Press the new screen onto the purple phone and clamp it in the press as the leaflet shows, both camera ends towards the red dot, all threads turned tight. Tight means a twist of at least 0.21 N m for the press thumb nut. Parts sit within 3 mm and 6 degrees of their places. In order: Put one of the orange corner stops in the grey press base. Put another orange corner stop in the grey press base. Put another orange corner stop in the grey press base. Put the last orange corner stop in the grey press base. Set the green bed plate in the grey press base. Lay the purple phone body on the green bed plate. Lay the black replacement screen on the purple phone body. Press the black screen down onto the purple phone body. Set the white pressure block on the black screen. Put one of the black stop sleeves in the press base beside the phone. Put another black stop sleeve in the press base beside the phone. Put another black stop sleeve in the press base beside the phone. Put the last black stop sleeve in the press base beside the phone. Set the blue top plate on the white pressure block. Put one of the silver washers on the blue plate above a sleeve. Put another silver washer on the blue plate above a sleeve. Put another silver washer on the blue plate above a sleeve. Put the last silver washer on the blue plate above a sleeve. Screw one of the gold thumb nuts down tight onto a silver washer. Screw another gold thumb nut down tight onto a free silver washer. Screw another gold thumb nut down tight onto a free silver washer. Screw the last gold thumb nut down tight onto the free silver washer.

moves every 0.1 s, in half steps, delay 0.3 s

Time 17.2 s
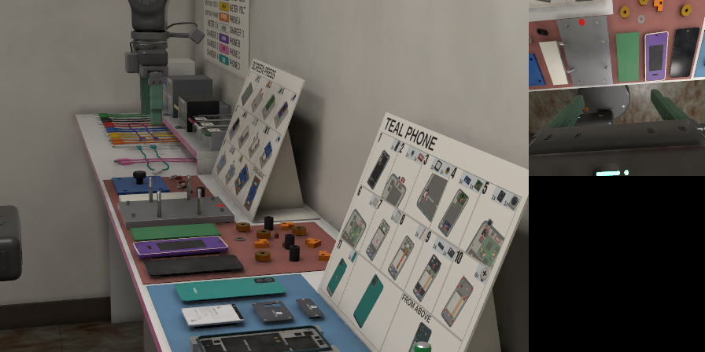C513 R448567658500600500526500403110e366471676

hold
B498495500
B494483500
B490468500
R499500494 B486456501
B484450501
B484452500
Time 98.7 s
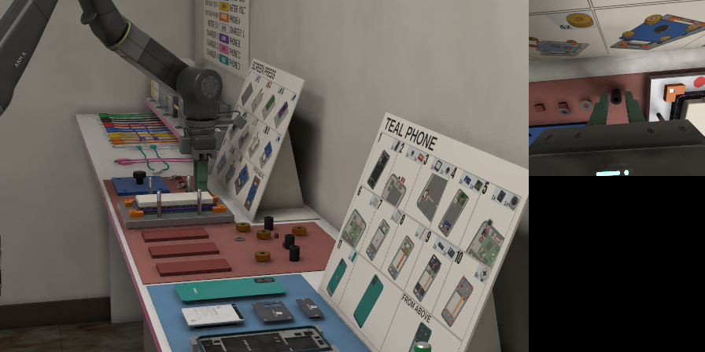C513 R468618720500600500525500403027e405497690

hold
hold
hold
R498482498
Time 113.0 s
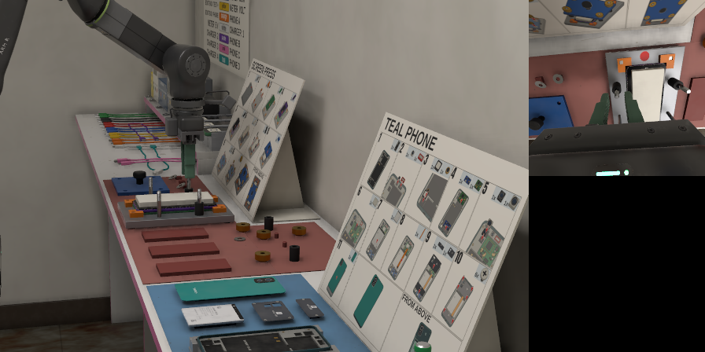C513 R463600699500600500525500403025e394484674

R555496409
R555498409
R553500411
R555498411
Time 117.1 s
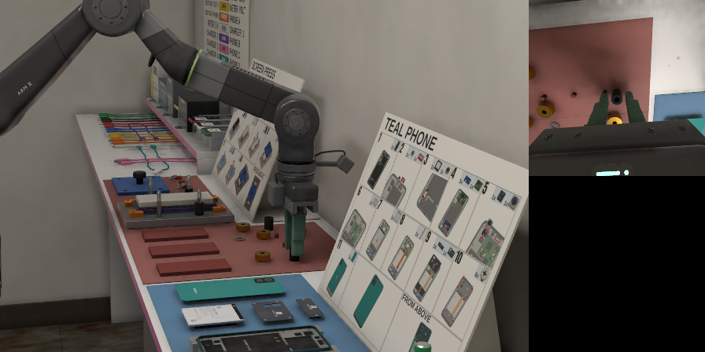C513 R514618617500600500525500403028e436514639

hold
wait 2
R498478502
R495454505
R480432522
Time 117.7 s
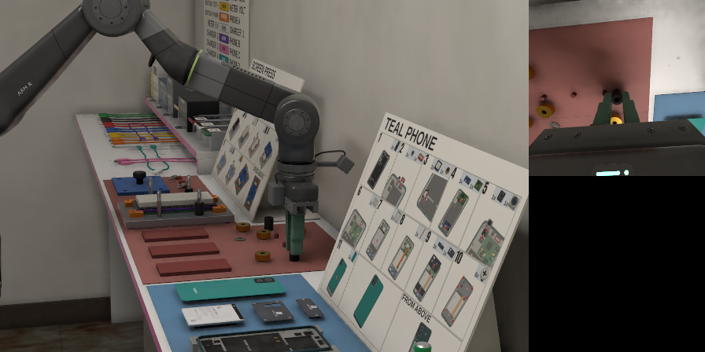C513 R514618617500600500525500403017e436514639

R461424542
R444432561
R434450573
R427466578
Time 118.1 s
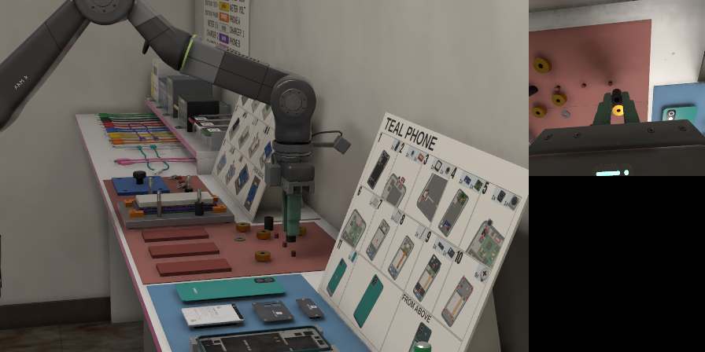C513 R510605621500600500525500403017e429505641

R423476581
R423482583
R423488583
R421492581
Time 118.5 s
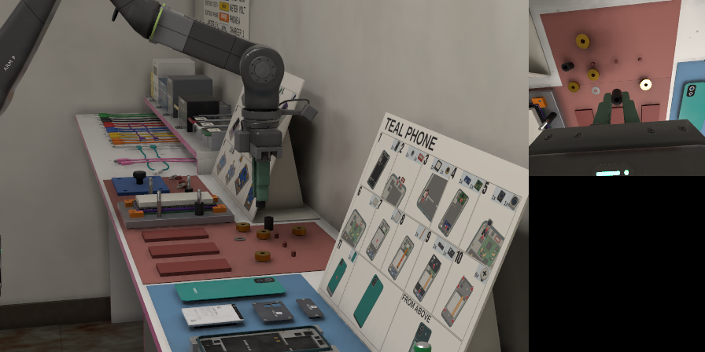C513 R495597638500600500525500403017e415493649

R421496581
R423498583
R423498583
R423498583
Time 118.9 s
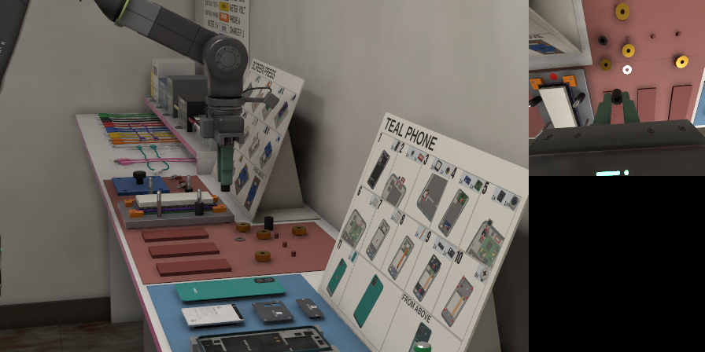C513 R479595656501600500525500403017e402485656

R421498581
R423498581
R423498581
R427500578
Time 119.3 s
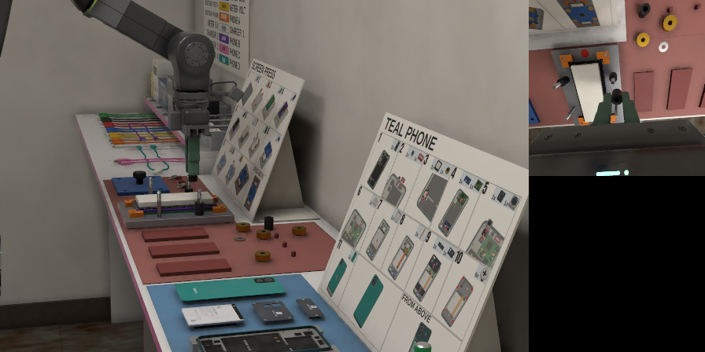C513 R462595674500600500525500403017e390480662

R433502571
R450506551
R469510532
R486508515
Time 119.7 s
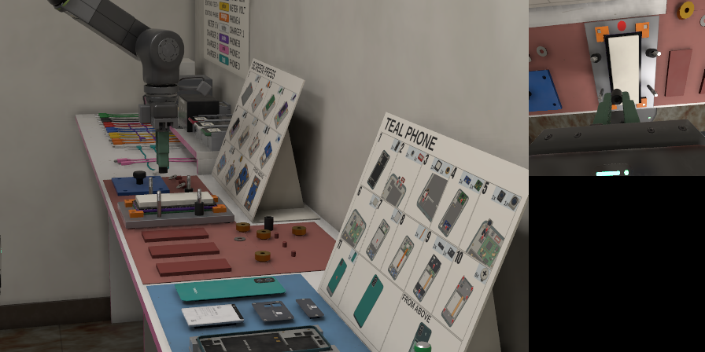C513 R447596691500600500525500403017e381477666

hold
hold
hold
hold
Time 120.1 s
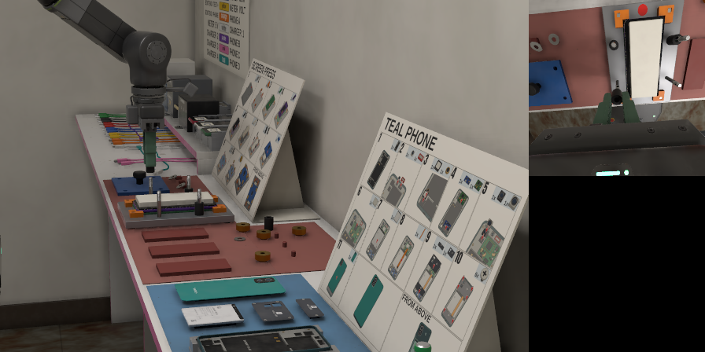C513 R443597696500600500525500403017e379477668

hold
R499500496
hold
R500500498
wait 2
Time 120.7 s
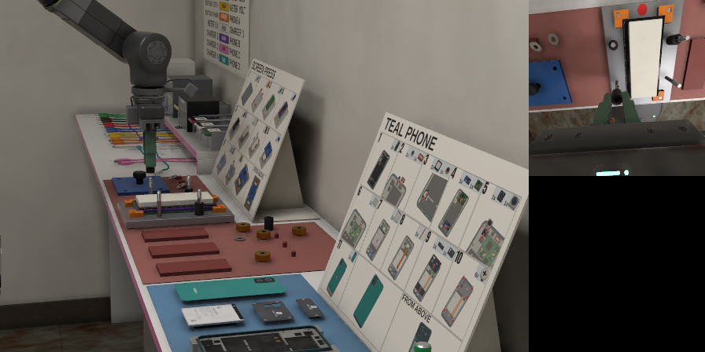C513 R443597695500600500525500403017e379477668

R500506498
R500512498
R500512500
R500512500
R498522498
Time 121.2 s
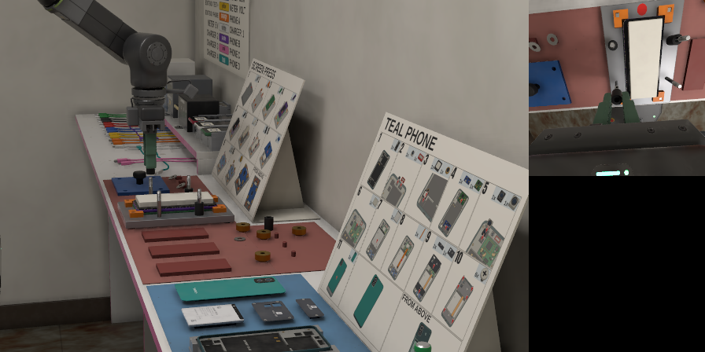C513 R443599695500600500525500403017e380477669

R498532498
R500544500500500500500
R500550500
R500542498
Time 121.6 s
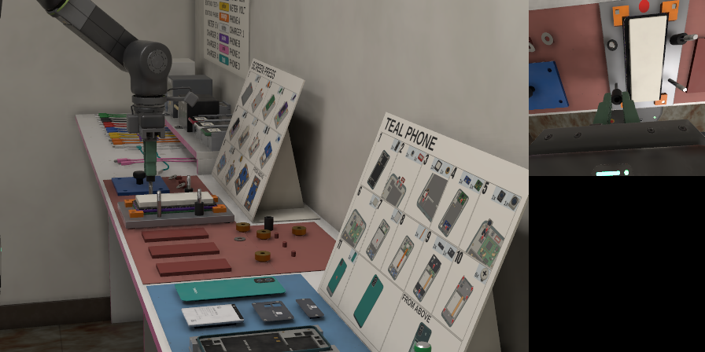C513 R443604695500600500525500403017e383479671

R498528498
R500514498
hold
hold
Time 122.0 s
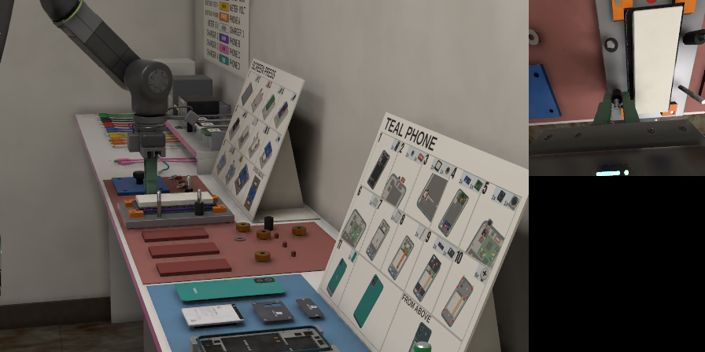C513 R443613695500600500525500403017e389482675

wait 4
R500500498500500500510
R500500498500500500508
hold
hold
R498498500
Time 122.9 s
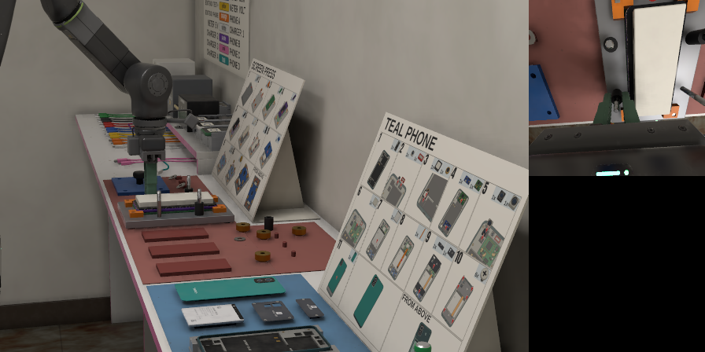C513 R443613695500600500525500403020e389482675

hold
hold
R500498498
hold
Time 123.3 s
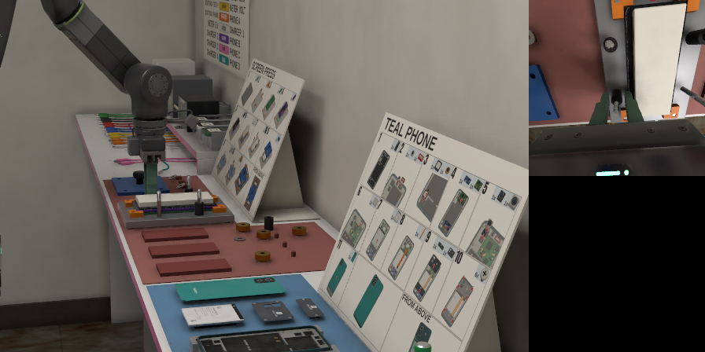C513 R443613695500600500525500403025e389482675

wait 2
R498480500
R498458500
R498438498
R503430495500500500503
R525446483500498498500
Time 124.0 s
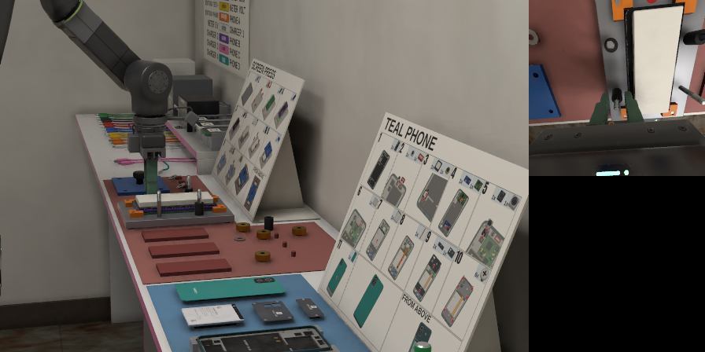C513 R443609695500600500525500403025e386481673

R554470470501498496500
R578488458501496494500
R593494449503496493500
R598498446503496491500
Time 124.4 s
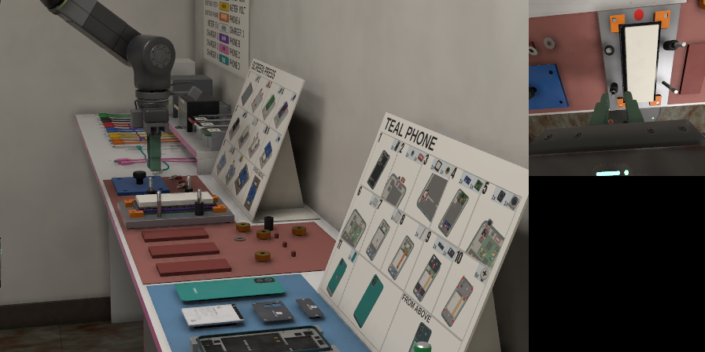C513 R449598692501600500526500403028e383478668

R598500446501496492500
R596504446501496492500
R596506446503496491500
R596506446503494491500
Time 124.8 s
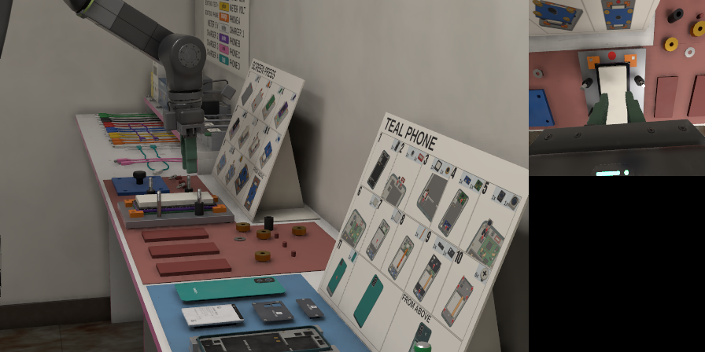C513 R470597681506600502529500404028e394482665

R594510449503494491500
R589518452503496491500
R580524457503496491500
R554526470
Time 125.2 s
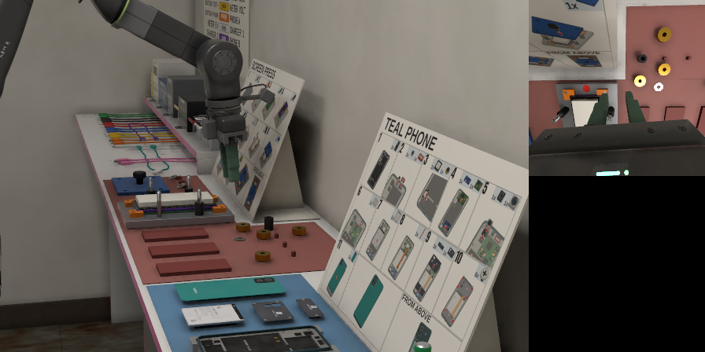C513 R491599669512599504533500406028e407489662

R528524485499498496500
R509514494
R502504498
hold
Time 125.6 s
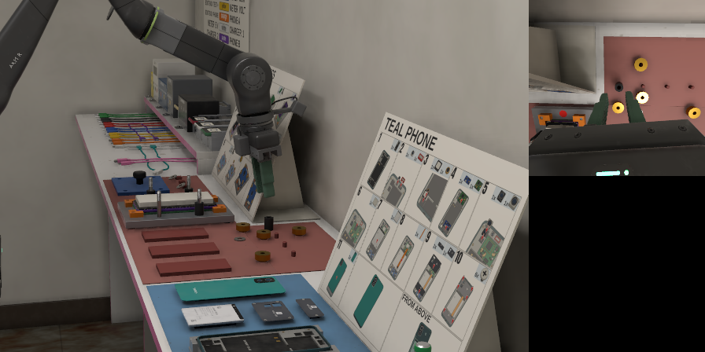C513 R503605662515599506535500406028e417495659

hold
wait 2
R496498503
hold
hold
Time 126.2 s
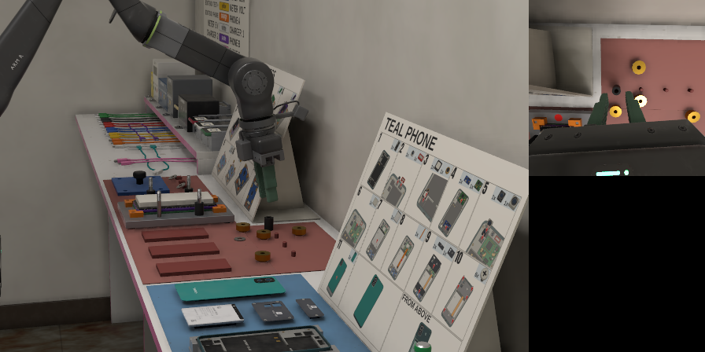C513 R504606662516599506535500406028e418496659

hold
R498516500
R498536502502500500500
R498546502
R498544498
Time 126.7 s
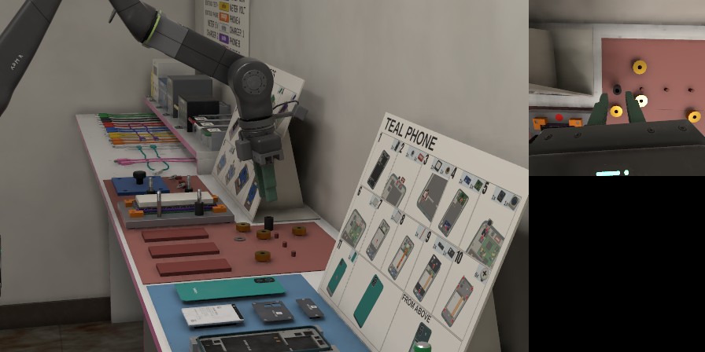C513 R504606662516599506535500406028e418496660

R498532498
R498522500
hold
hold
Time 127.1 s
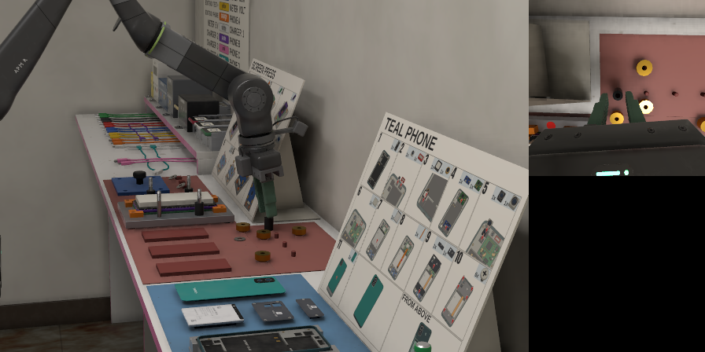C513 R504616662516599506535500406028e422500660

R500498498500500498472
hold
R498498500
hold
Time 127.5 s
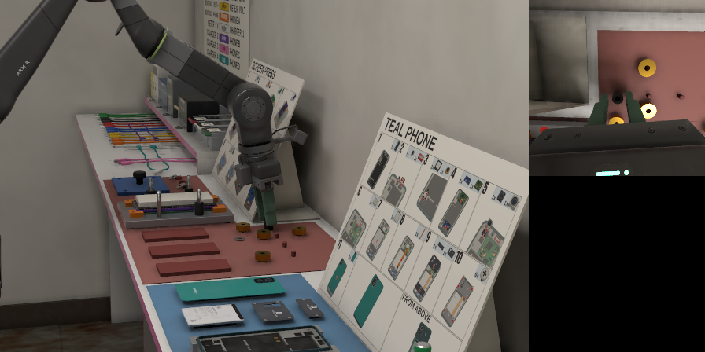C513 R504618663516599506535500406028e423500660

hold
hold
hold
hold
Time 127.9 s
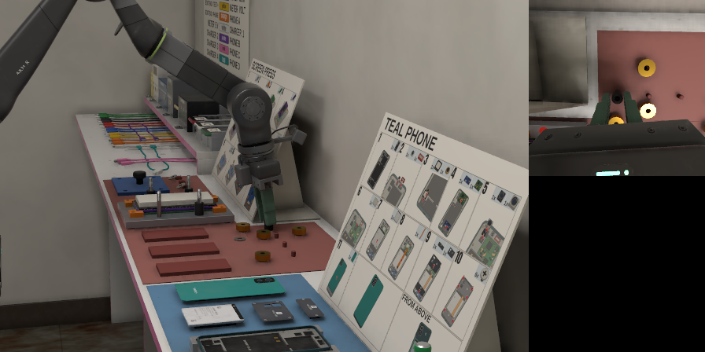C513 R504618662517598506535500406017e422500661

R498480500
R494460501
R474438503
R450430503
R424438505
R406456507
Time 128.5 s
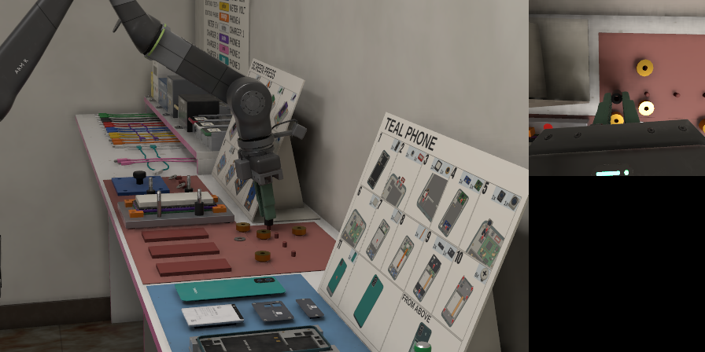C513 R503612663517598506535500406017e418496660

R398470508
R396478508
R394484509
R396490508
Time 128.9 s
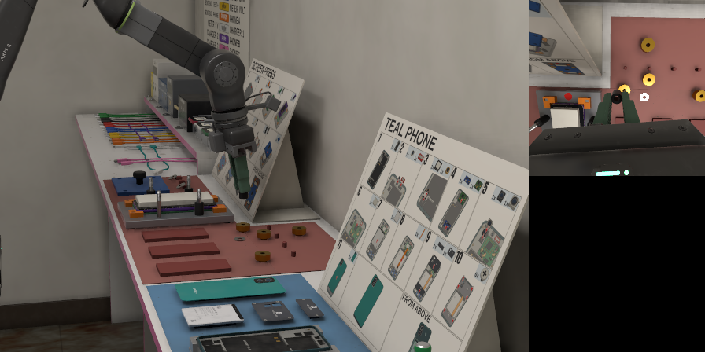C513 R486600664517598506535500406017e400484659

R400494508
R408496506
R430498504
R456500502
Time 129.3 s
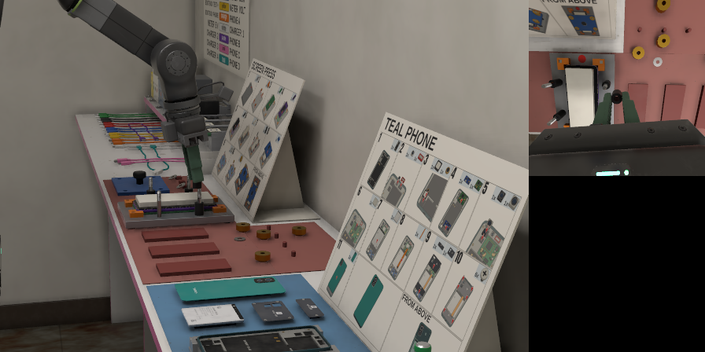C513 R463598666517598506535500406017e383476657

R480500502500500502500
hold
R498498500
hold
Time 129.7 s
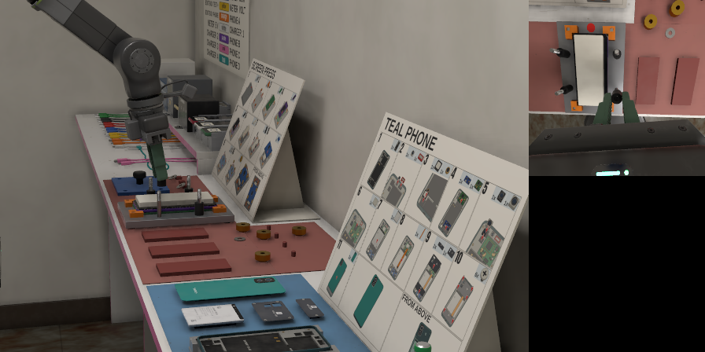C513 R450597667517598506535500406017e376474656

R500500500
R500506500
R500512500
R500514498
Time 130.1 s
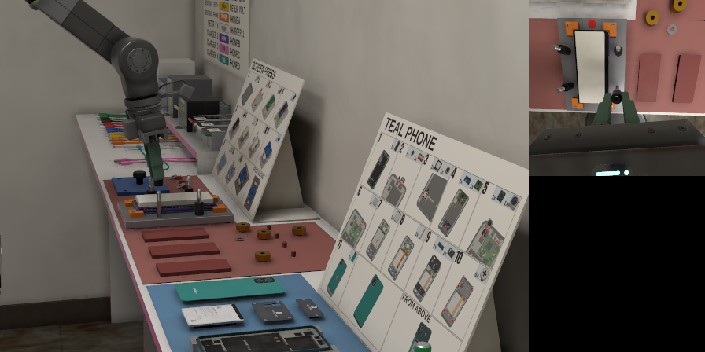C513 R450597667516598506535500406017e376474656

R500514498
R498522500
R498532500
R500544500
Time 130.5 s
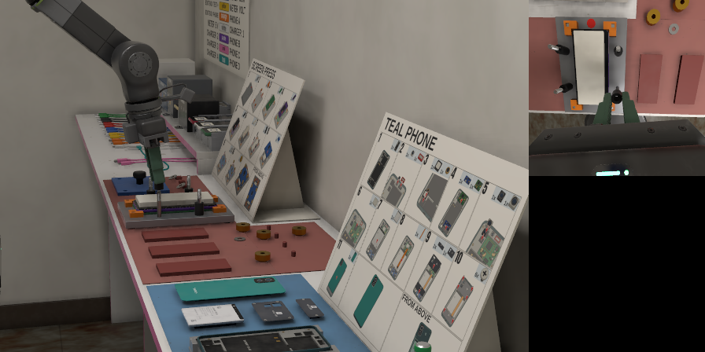C513 R450600667516598506535500406017e378475656

R500550500
R498542498
R498526498
R498512500
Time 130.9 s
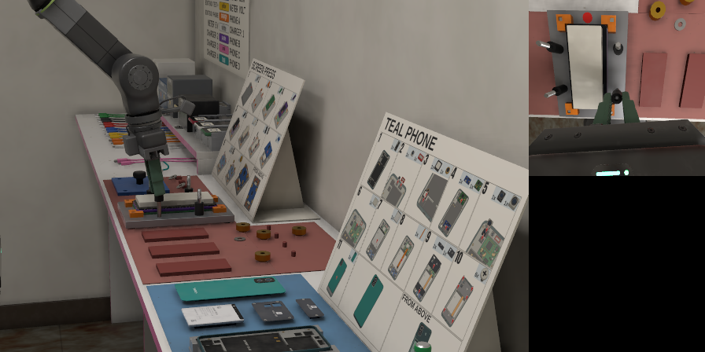C513 R450608667516599506535500406017e385477659

hold
hold
hold
R500498498500500500510
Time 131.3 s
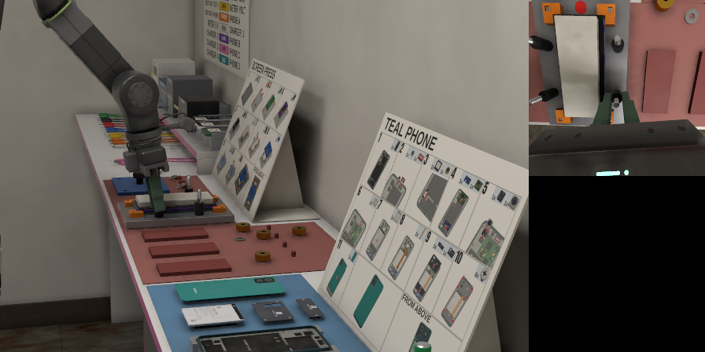C513 R450613667516598506535500406017e388479661

R500498498500500500508
hold
hold
hold
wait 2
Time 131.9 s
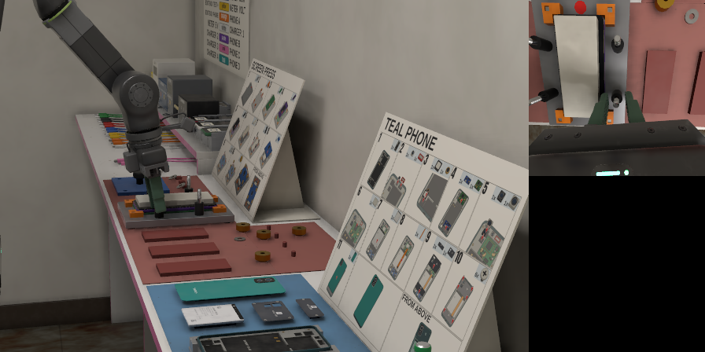C513 R450613667516598506535500406027e388479661

hold
R498500500
hold
hold
R500500500
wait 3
R498480498
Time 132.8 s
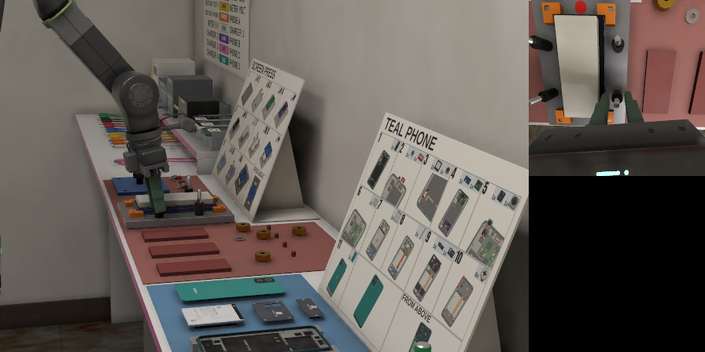C513 R450613667516598506535500406025e389479661

R498458498
R498438500
R497432505500500500516
R491448528498502502500
R485470555
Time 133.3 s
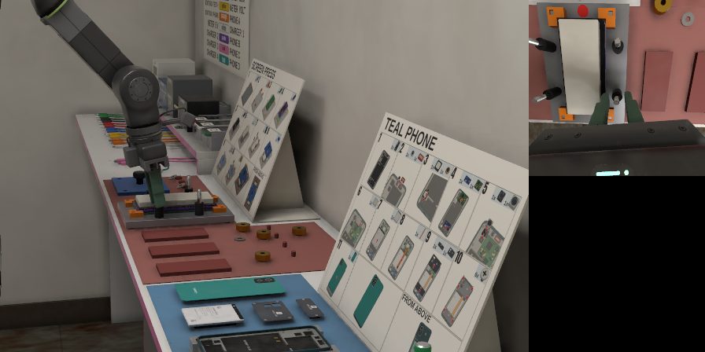C513 R450607667516598506535500406025e382476658

R480486581499502504500
R475494598499504506500
R472498605497504507500
R472498605497504507500
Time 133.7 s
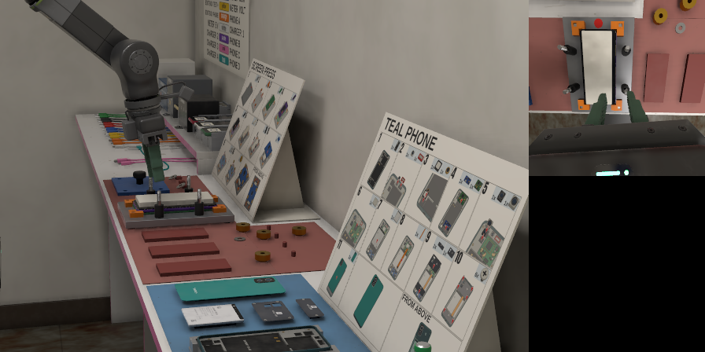C513 R448598675515599505534500406041e375474659

R472500607499504506500
R472502605499504508500
R472502605499504508500
R472504605499504506500
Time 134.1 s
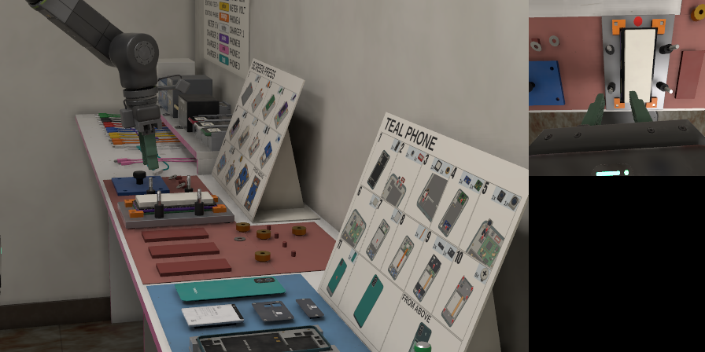C513 R442597698510599502531499405041e376476668

R472506605499504506500
R474508604501504506500
R475512598501504506500
R477516585499502506500
